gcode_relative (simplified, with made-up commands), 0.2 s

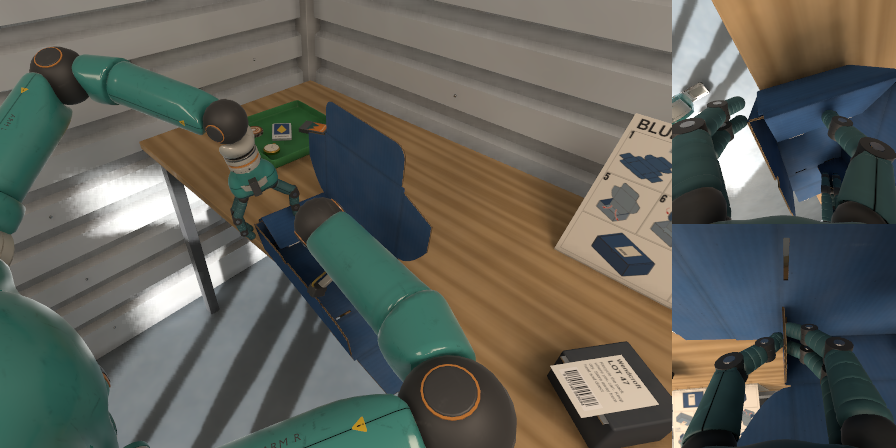R 587 -119 849, 47 -3 -88, 11 99 2, 0, tips 0 -7 145, 12 7 146, -12 7 146. L 549 121 877, 22 -9 -97, 88 -40 24, 85, tips 0 52 145, 12 -50 147, -12 -50 146. Base. Camera 198 -435 1424, 52 55 -65, 73 -69 0

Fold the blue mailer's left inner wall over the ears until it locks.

T2 G91 G1 X2.8 Y-0.3 Z-0.8 A0.2 B-0.7 C-0.7 S79.2
T2 M100 (thumb) 0.0 -2.6 -0.8
T2 M100 (index) 0.0 2.7 0.0
T2 M100 (middle) 0.0 2.2 0.0
